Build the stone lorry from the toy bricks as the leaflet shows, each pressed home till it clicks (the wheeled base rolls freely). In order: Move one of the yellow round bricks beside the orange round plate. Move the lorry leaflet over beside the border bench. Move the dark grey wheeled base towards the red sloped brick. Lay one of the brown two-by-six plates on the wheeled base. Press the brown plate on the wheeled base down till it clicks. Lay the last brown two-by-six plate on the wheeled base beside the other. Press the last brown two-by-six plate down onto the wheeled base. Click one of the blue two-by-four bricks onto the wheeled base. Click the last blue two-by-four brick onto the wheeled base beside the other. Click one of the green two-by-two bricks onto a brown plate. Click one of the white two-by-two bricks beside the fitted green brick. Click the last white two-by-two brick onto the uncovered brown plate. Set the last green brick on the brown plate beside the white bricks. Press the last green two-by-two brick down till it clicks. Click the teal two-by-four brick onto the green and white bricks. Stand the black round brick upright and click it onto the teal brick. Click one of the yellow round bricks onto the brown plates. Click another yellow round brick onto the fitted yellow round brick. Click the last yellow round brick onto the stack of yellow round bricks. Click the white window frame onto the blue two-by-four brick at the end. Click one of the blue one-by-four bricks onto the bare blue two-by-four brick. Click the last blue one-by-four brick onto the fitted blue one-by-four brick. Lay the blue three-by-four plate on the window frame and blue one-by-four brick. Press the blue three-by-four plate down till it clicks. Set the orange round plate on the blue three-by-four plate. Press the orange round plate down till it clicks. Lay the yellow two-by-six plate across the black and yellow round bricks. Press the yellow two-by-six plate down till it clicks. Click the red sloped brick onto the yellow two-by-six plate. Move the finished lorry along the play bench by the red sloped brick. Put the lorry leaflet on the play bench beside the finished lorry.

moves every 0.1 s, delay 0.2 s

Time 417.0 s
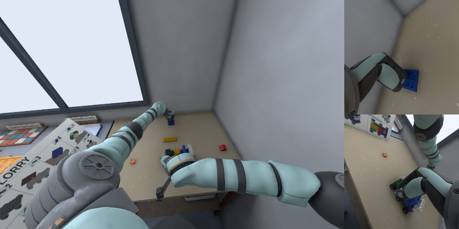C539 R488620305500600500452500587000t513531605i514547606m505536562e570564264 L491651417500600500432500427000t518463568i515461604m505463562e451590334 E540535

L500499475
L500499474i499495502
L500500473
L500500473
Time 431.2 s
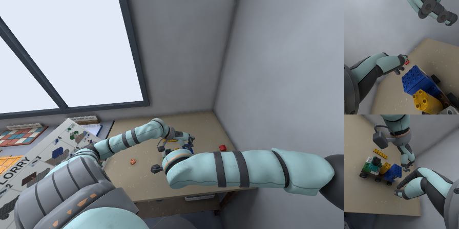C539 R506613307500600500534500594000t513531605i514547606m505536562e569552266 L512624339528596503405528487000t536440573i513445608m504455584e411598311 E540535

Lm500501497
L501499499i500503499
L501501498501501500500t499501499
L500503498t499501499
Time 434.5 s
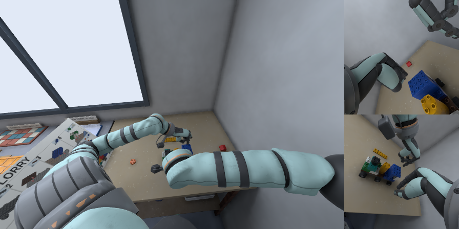C539 R506612307500600500534500594000t513531605i514547606m505536562e569552266 L512618339528596504405528488000t517463568i515460605m505463562e410594314 E540535

Lt500500502i499498501
Lt499502514i498486503
Lt498516532i498469503
Lt496535534i498462501
Lt497544521i500466497
Lt498532506i500477495
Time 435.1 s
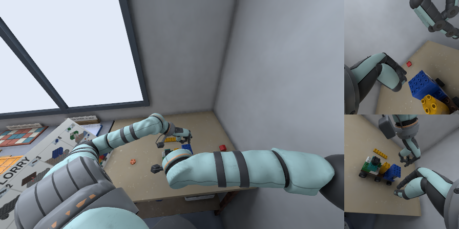C539 R506612307500600500534500594000t513531605i514547606m505536562e569552266 L512618339528596504405528488000t516465583i513447608m505463562e410594314 E540535

Lt499517499
Lt499508499i500493498
hold
Lt500495500i500502500
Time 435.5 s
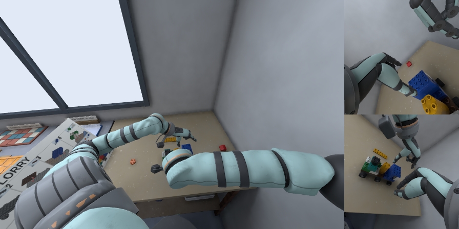C539 R506612307500600500534500594000t513531605i514547606m505536562e569552266 L512618339528596504405528488054t513506604i513416605m505463562e410594314 E540535

L495500498500503501500t500491498i500509497
L488502498500507501500t500487494i500512493
L476506498501514503500t500487487i500513486e486488496
L465508497501522504500t500489488i500510489e483485494
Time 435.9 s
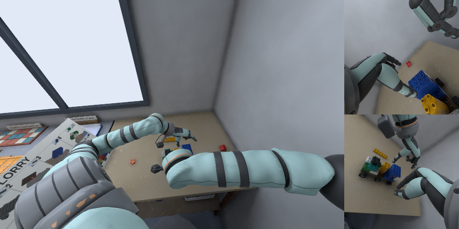C539 R506612307500600500534500594000t513531605i514547606m505536562e569552266 L511618339527596503404527490051t513504604i513418605m505463562e409593314 E540535

L456510497501527505500t501489492i501509494e484485494
L453511497501530505500t500497500i501502500
L451513496502531505500t500499499i500502499
L451513497502531505500t500497499i500503499
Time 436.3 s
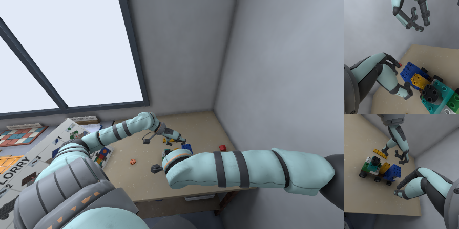C539 R506612307500600500534500594000t513531605i514547606m505536562e569552266 L497622339522597497404522519028t513489591i513433592m505463562e403587311 E540535

L451515496502531505500t500491497i501509497m500500498
L451517496503531505500t500498499i500501500m500500501
L451520496504531505500t500497499i500504499m500500499
L451522496504530505500t500503500i499497501m500500501
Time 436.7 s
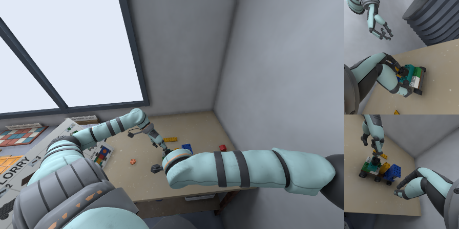C539 R506612307500600500534500594000t513531605i514547606m505536562e569552266 L478627338515599493419516556024t513486591i513436591m505463562e399581310 E540535

L451522496504530504500
L452523495505530504500t500502501
L455521496505528504500
L459519496504525503500
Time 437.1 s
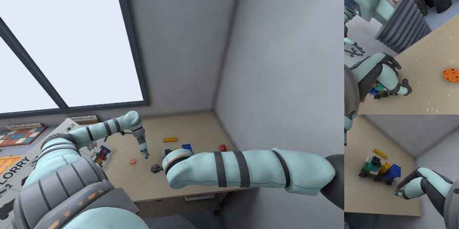C539 R506612307500600500534500594000t513531605i514547606m505536562e569552266 L456637337506600494451509587020t513484590i514438591m505463562e397578309 E540535

L470514496503519503500
L481508497502512503500
L491503499501506502500e500505497
hold
